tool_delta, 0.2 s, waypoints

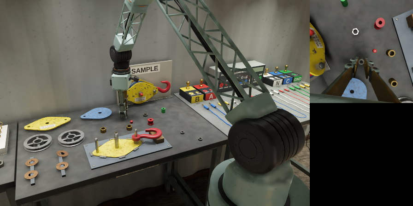R -164 664 1222, 0 100 0, -9 0 -100, 23. Camera 694, 0 44 90, 100 -1 0

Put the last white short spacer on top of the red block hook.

R501503473500500500488
